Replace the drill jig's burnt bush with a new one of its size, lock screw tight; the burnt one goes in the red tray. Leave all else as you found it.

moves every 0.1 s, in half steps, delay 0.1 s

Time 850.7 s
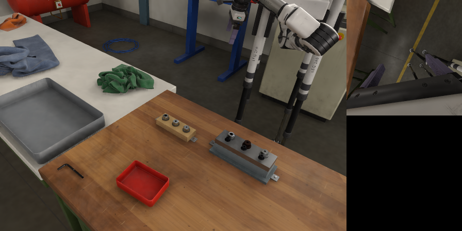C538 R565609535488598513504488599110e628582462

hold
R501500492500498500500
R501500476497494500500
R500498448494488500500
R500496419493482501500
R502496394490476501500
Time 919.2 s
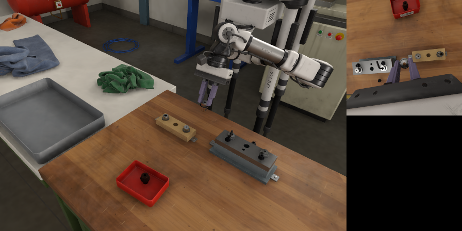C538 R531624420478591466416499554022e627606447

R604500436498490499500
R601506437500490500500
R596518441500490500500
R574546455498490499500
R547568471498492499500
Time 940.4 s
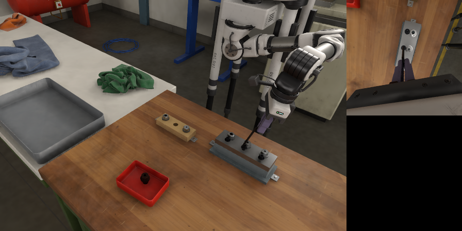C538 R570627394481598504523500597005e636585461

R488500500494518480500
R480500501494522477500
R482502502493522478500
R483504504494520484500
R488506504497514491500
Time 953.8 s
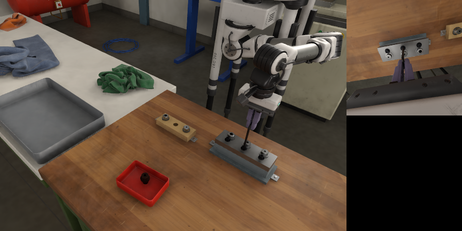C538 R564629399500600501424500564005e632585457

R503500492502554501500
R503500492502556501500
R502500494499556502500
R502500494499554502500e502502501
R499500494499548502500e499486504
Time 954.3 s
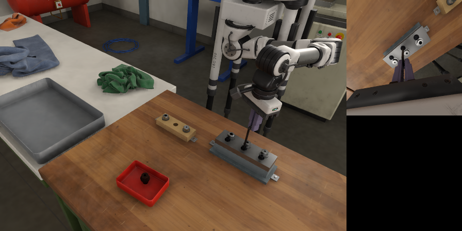C538 R565629397501600501463499593005e632589455

R499500494499540502500
R498500496499532502500
R498500496499528502500
hold
R499500497500510500500
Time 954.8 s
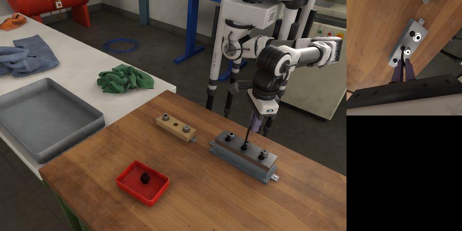C538 R565629396500600500490500600007e632588455

hold
hold
R499500502500482500500
R498500503500464500522
R498500503500472500500
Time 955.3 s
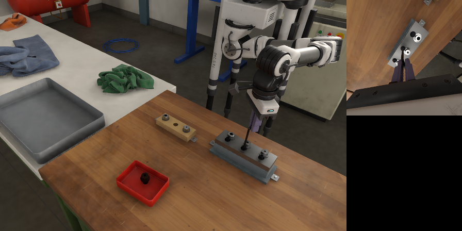C538 R565628397500600501481500598006e631588455

R499500502
hold
hold
hold
R500496500
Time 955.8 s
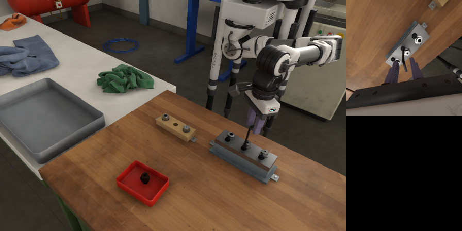C538 R565628397500600501473500596030e631587455

R500480500
R500462500498504499500
R501456498486522496500
R500464500472544491500
R492478512463560483500
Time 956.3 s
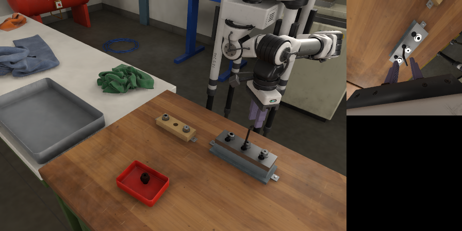C538 R565621397502600493484507599030e631584456

R485490526460566477500
R481496533462566470500
R481496533462566466500
R482496531464564460500
R483500530466560454500e506490513
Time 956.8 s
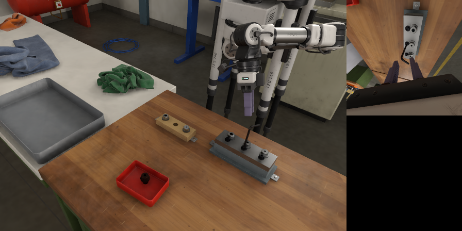C538 R561619404512588455548535581030e636580464

R490512512466556449500e503506499
R497526493467554445500e499506497
R503534485469548444500e499516490
R503532485474538448500e496508488
R502524487480528458500e491496492
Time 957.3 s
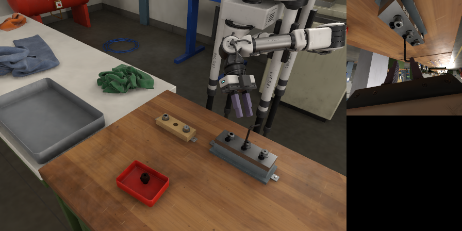C538 R559624405519562424592516536030e637581465

R501516491486518470500e494502491
R502508497492508483500e500516488
R501504498e502520489
Re504516493
R500500500500500500500
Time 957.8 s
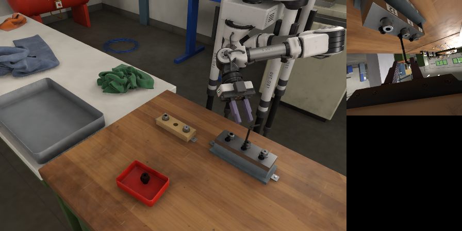C538 R560627403522550416597500525030e636583462

R500500500
hold
hold
R504510486500498500496
R509518475
R511522469500498500500
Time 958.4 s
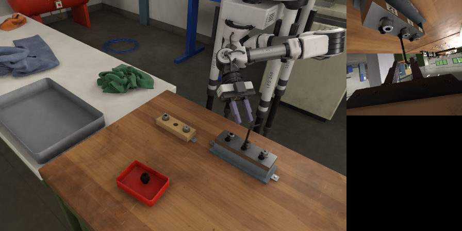C538 R560628402522550416597500525030e636584462

R510518470
R505512482
hold
hold
R500500500500500500474
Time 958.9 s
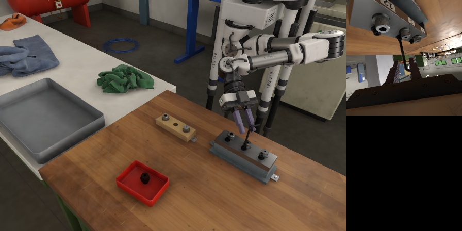C538 R562632396523550417596500526026e636586461

hold
hold
hold
hold
hold
R502490501
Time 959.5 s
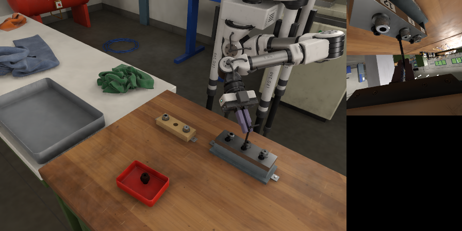C538 R562632396523550417597500526006e636586461

R499478502499498502500
R487460501499494509500
R468448501499486521500
R435454505497474541500
R405468507493462558500
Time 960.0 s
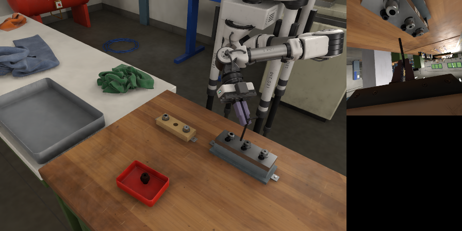C538 R557623397523552418594511534006e634584460

R386486510494454568500e394502417
R378498511494450568500e382472432
R375500512494448568500e377470444
R375502512493446569500e376482453
R376504510494444568500e378494461
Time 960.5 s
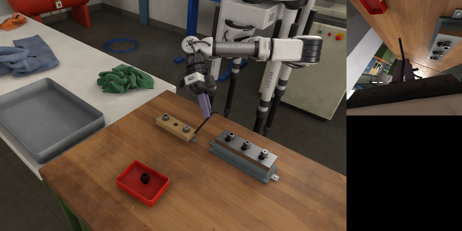C538 R526620400523562425548560564006e606583440

R375504512493442565500e378496471
R375504512493440565500e379496481
R375502512495438563500e381494492
R378504511494438561500e383510496
R380510512492436559500e385512504
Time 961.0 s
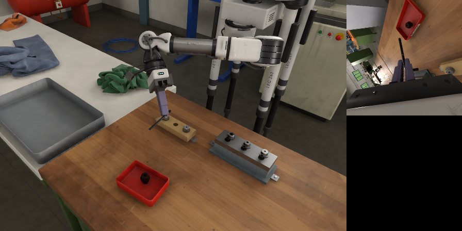C538 R492621403522572434468569565006e573581433

R388526511493434558500e394514509
R398540510493432558500e404524512
R410560510495430556500e417528513
R421578508494428553500e427544510
R432596506495428552500e438550507
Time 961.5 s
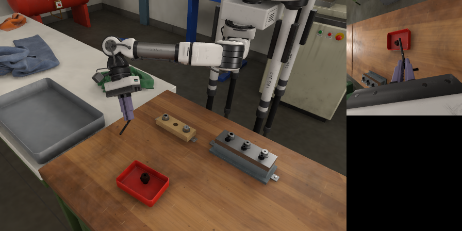C538 R465631406521580444410538521006e545586436

R443610506494428549500e447548508
R453608505496434543500
R461600505497446534500
R477580502499468521500
R492558502499488509500
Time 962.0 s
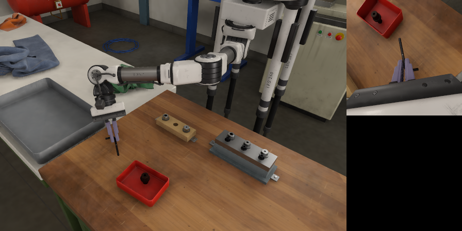C538 R451658408519586453406502465006e531601438

R500534500
R502520501
R500510500
R500506500
hold
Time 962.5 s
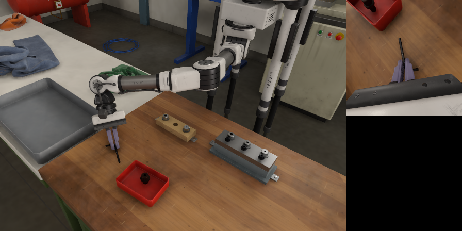C538 R450665408518587454407500463006e530606438

hold
hold
R500498500500500500516
hold
hold
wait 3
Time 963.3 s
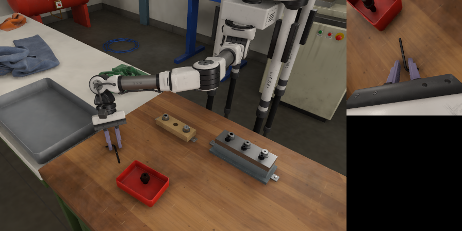C538 R451665408518587454407500463022e530606438

R500492500500500500540
R500480500500500500540
R498468499504514501534
R496464499512538500500
R493462503518560502500
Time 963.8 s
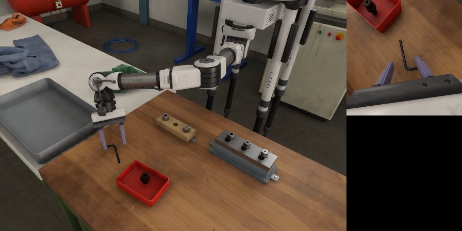C538 R450661408516587454406500467065e531604438

R492458505517576504500
R498458506513582506500
R507468512507584507500
R517480518501586510500
R525490524495586511500
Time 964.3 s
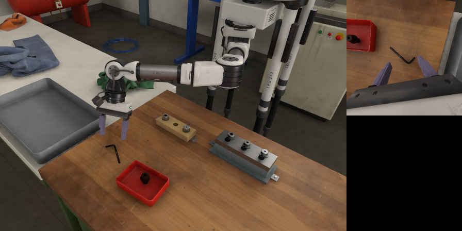C538 R450651409485592463406498533070e549599431

R531496525490582512500
R531498525485576516500
R526498522485564516500
R517502514485548512500
R507504507490530508500
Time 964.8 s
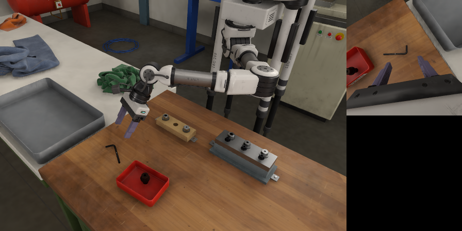C538 R457650415452584476451497587070e576605428

R502504504
R501502503500504500500
hold
hold
R492506495500498500460
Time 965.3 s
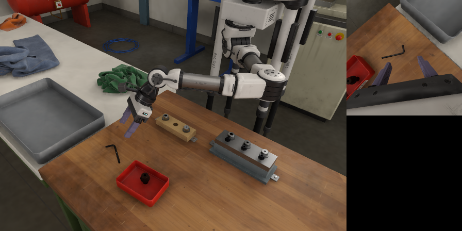C538 R458650417446582479464500593070e580608428

R479514491500498500460
R463530488500500500460
R449540483
R444546480500500500460
R447546479
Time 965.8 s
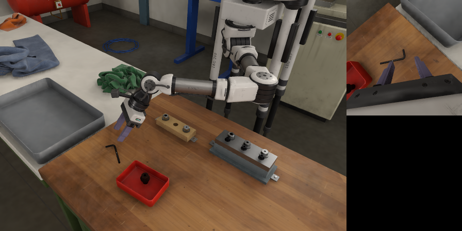C538 R451656414447582479464500593047e573611427

R464540486
R484528495
R496514499
hold
R500500500
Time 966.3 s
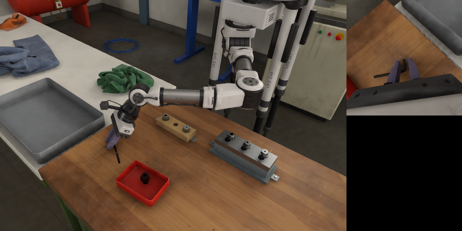C538 R443665411447582479463500593022e565616428

hold
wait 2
R500502500
R500506500
R500512500
R500512500
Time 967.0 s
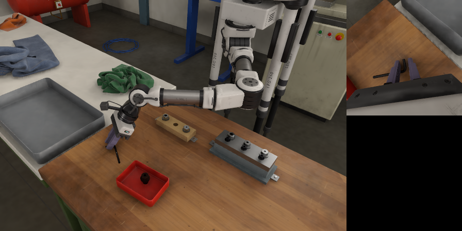C538 R443665411446582479463500593022e565616428

R500500500
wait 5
R500500500500500500478
hold
hold
hold
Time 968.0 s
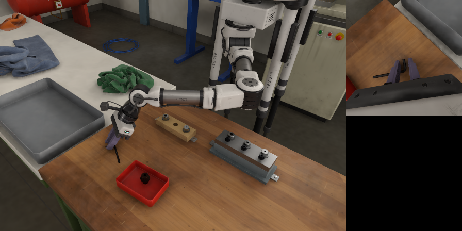C538 R443665411446582479463500593022e565616428

hold
hold
hold
hold
R500494500
R500484500
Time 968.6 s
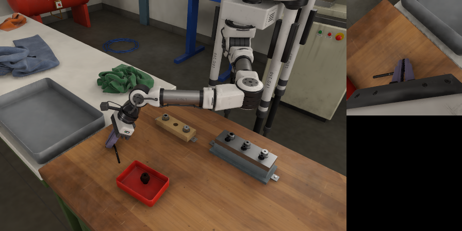C538 R443665411446582479463500593005e565616428

R500466500
R495454497501498498500
R479450481499488497500
R457454467501476496500
R431472448501468496500
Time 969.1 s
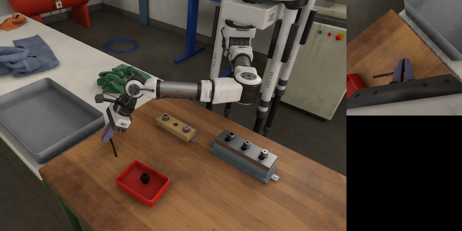C538 R440655408449583476458500591005e562611428

R411492435499468497500
R404502428498468499500
R407504430497468501500
R421512441496470502500
R437524454496474502500
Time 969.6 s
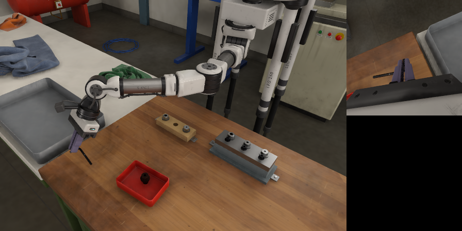C538 R417653391459584464434500575005e531608437

R450532460496476502500
R471540474494480501500
R492548490496484499500
R501540496497490501500
R501526498
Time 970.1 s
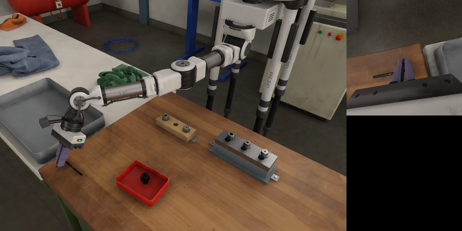C538 R409662385465582455421500561005e510614451

R500514500
R500506500
hold
hold
R500504500500500500517
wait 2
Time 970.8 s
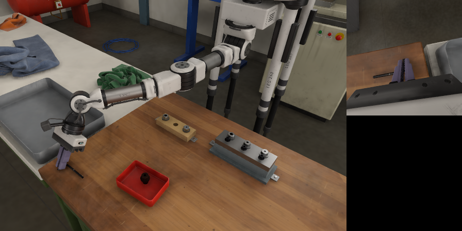C538 R409665385465582454421501561005e510615451

hold
hold
hold
R496498502502500501538
R496484502
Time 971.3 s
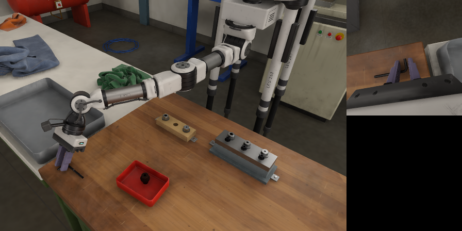C538 R409665384466582454420501561022e510615451

R500456500500500500500
R501420498
R504394501
R512378510
R528378523
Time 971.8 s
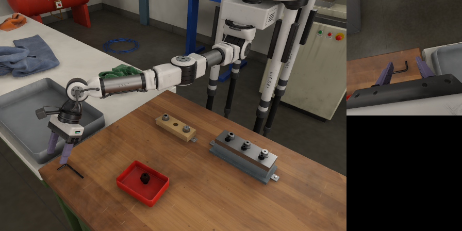C538 R409649385465582454420500561060e510608452

R546390535
R554416542
R549444539
R535470527
R517490514
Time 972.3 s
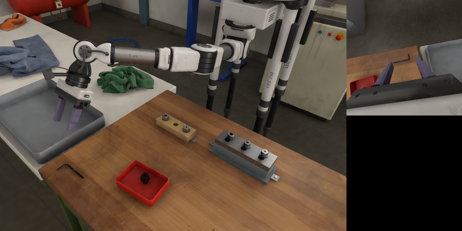C538 R420624394465582454421500561060e527593442

R506498506
hold
hold
hold
hold
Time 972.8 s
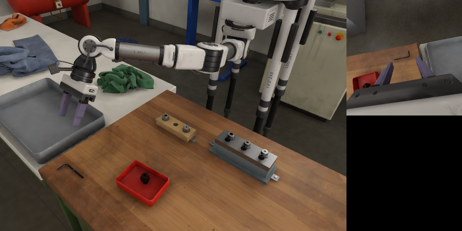C538 R422622396465582454421500561060e529591441

R500502500
hold
hold
hold
hold
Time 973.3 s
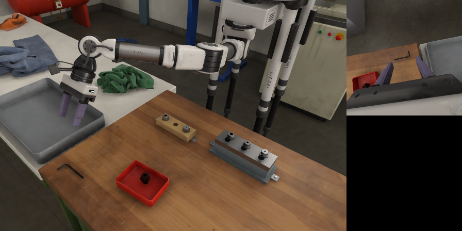C538 R422622396465582454421500561060e529592441

done
